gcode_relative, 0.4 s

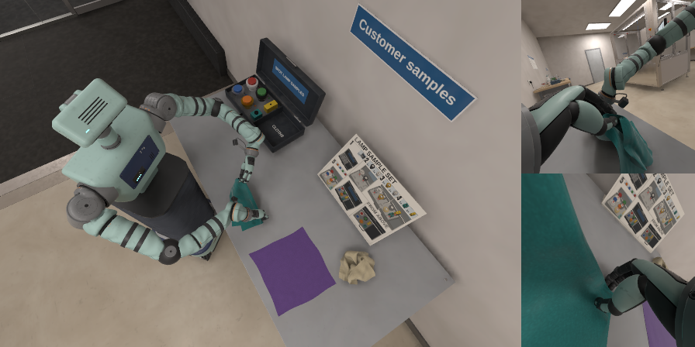R 541 55 12, 2 0 -100, 88 48 2, 22, tips 13 23 103, 18 57 104, 4 59 105. L 417 155 153, -27 -61 -75, -62 70 -35, 0, tips 13 -36 102, 18 -47 105, 3 -46 103. Base. Camera 696 -250 1207, -18 40 -90, 93 37 -2

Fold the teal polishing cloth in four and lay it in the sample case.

T1 G91 G1 X-2.0 Y-0.7 Z-0.5 A0.0 B0.0 C0.0 S0.0
T1 M100 (thumb) -0.1 5.1 -1.5
T1 M100 (index) 0.0 -4.8 -1.1
T1 M100 (middle) 0.0 -5.1 -0.9
